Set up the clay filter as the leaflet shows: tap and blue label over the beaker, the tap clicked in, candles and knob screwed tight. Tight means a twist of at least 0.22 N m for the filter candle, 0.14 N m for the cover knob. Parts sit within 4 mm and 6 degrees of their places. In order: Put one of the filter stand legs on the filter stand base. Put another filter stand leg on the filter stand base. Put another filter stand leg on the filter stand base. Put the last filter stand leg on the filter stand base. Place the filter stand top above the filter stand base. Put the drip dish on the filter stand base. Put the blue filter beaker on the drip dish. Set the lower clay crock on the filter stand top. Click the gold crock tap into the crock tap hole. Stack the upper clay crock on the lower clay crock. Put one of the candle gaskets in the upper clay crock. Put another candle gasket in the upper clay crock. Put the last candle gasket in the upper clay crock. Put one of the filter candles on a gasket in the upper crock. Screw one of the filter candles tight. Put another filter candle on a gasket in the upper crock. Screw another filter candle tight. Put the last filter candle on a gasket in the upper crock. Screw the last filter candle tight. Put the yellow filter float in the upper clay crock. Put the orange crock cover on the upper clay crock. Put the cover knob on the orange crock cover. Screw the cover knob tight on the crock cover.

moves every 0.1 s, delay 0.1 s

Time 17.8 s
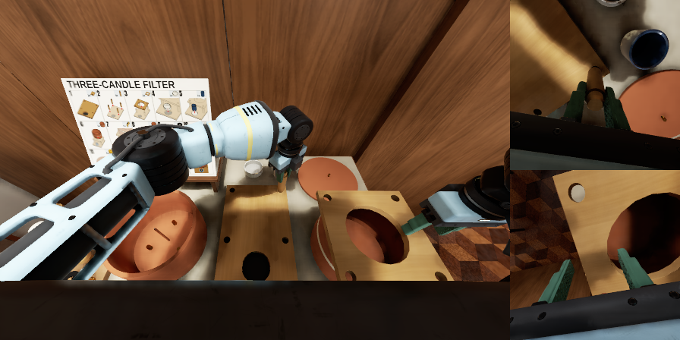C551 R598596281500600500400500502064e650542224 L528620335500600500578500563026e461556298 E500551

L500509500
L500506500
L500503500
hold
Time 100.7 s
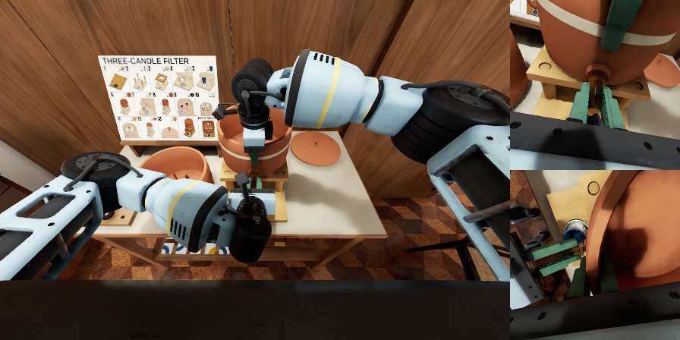C551 R504591331500600500501500600013e574538300 L503606325503543590600499497017e429568297 E500551

hold
L500500503
L500500504
L500500507
L500500510
L500500511
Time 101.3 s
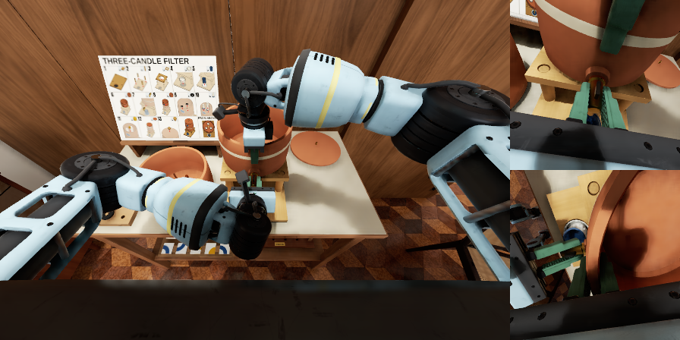C551 R504591332500600499501501600013e574538300 L503606326503543590600499497017e429568297 E500551

L500500512
hold
hold
R499500497 L500501508
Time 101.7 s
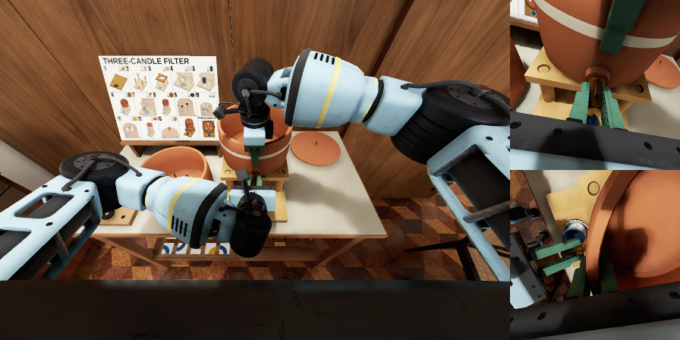C551 R504591332500600500501500600013e574538300 L503606327503543590600499497017e429568297 E500551

L500501505
L500501501
L500500498e501498501
L500500496e501497501
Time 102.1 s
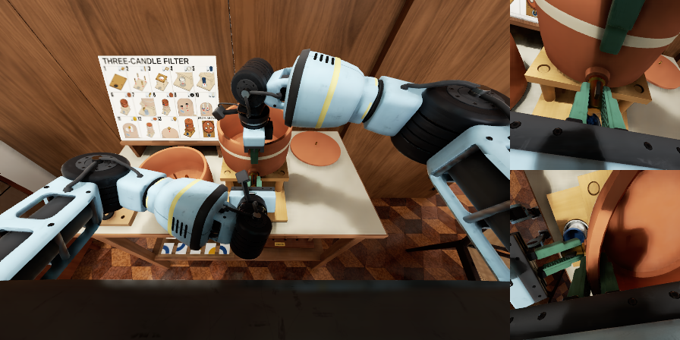C551 R503591331500600500501500600013e574538300 L503606326502543590600499498017e429569296 E500551

L500500494
L500500494
hold
hold
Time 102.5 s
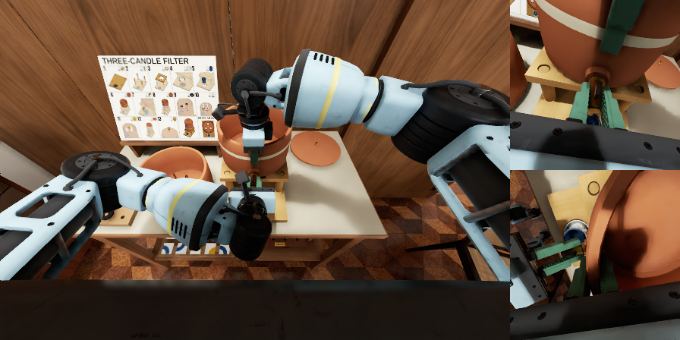C551 R503591331500600500501500600013e574538300 L503606325502542591600499498017e429568297 E500551

L500500497
L500500499
hold
L500500498500501500523
R500500499
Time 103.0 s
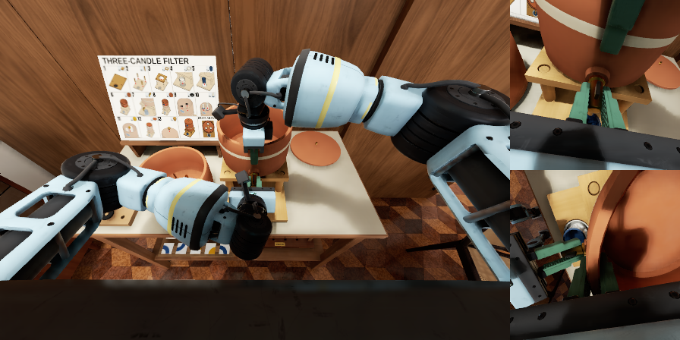C551 R503591331500600499501501600013e574538300 L503606326502542591600499498017e429568297 E500551

hold
hold
L500500500
hold
R500500499501501500523 L500499499
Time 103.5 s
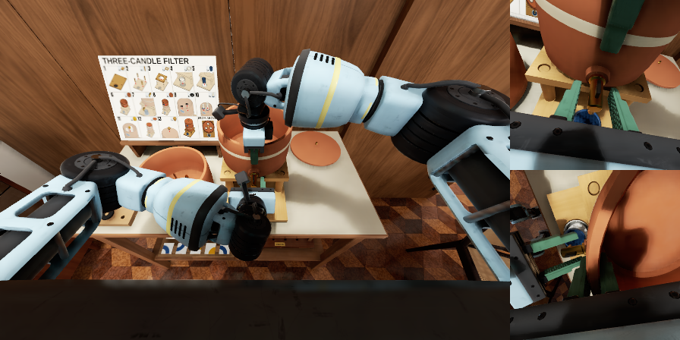C551 R503591331500600499501501600013e574538300 L503606325503543590600499497040e429568297 E500551

L500496492
L500490484500500500494
R500500500500500500500 L499481481
R500498500 L497474482499500500500e503490504
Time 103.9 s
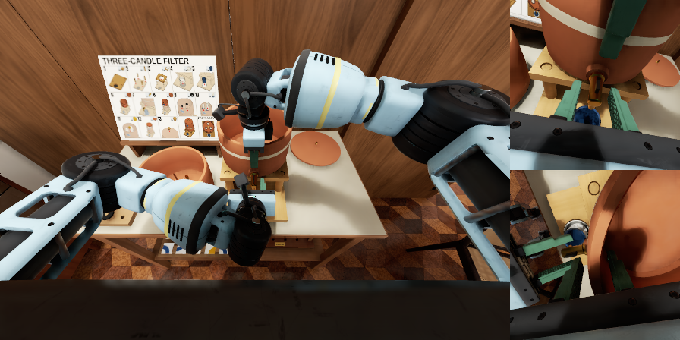C551 R504591331500600500501500600036e574538300 L503604322503543590600499497040e429568297 E500551

R500490500 L490473488496501500500e492485503
R500479500 L481477495492501501500e477484500
R499468500 L470486500488502501500e460486494
R498462500500499500497 L462497501485503501500e448488488
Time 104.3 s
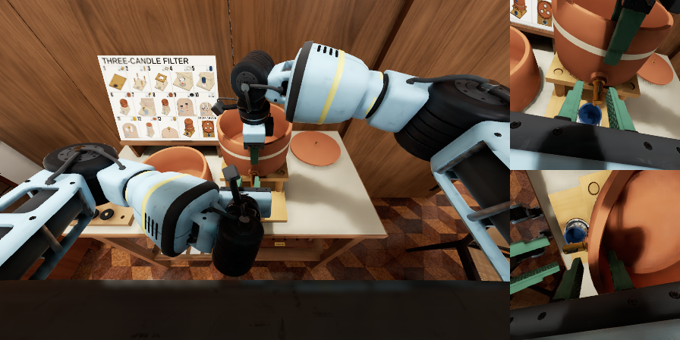C551 R504587331500600500501500600036e574536300 L498593316504548587600500496034e425563298 E500551

R495465496500496500500 L458503502484504501500e443488481
R492472491500493500500 L458505503484504501500e443487476
R488484486500488499500 L457506502484504501500e445486471
R484495482499484499500 L456507499483504502500e449486467
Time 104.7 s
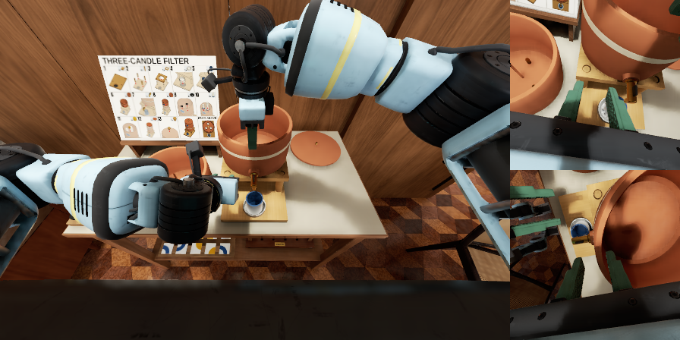C551 R502572329499600500495500600033e572528299 L480593317507568573600500491034e401557290 E500551

R482501480499482500500 L453507495483504502500e454485463
R481506479500481500500 L452507492484504502500
R482513479500481500500 L452507488484504503500
R481518479500481500500 L452507487484504503500
